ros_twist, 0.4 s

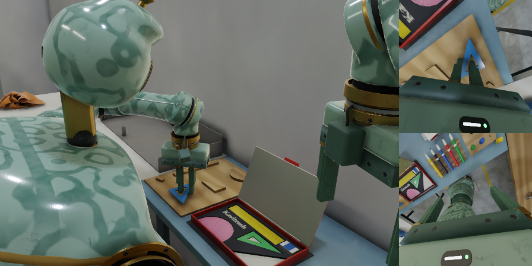R 347 -265 1133, 0 0 -100, -30 -95 0, 110. L 427 239 896, 1 0 -100, -70 71 0, 16. Base. Camera 17 -452 1369, 51 78 -37, 84 -55 0

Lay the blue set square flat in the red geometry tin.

right_twist: {linear: {x: 0.000, y: 0.000, z: 0.000}, angular: {x: 0.00, y: 0.00, z: 0.00}}
right_gripper: {position: 0.110}
left_twist: {linear: {x: 0.001, y: 0.000, z: -0.001}, angular: {x: 0.00, y: 0.00, z: 0.00}}
left_gripper: {position: 0.008}
cmd_vel: {linear: {x: 0.000, y: 0.000}, angular: {z: 0.000}}
